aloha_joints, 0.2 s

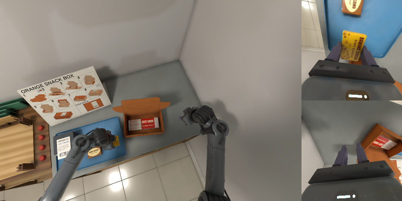R joints 6 -3 2 85 -52 -75 -3, 480 -127 160, 19 25 -95, -80 61 0, 30. L joints -22 14 -1 101 -46 -72 -11, 261 263 75, 0 0 -100, 88 47 0, 59. Torso joints 689. Base. Head 12 68. Camera 216 12 977, 37 8 -93, 21 -98 0
[-0.391, 0.252, -0.015, 1.761, -0.809, -1.257, -0.185, 0.63, 0.107, -0.050, 0.037, 1.488, -0.901, -1.311, -0.054, 0.32, 0.689, 0.000, 0.000, 0.000, 0.209, 1.186]

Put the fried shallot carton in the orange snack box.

[-0.260, 0.137, 0.096, 1.716, -1.012, -1.385, -0.242, 0.61, 0.108, -0.050, 0.038, 1.488, -0.902, -1.311, -0.054, 0.32, 0.689, 0.000, 0.000, 0.000, 0.206, 1.186]
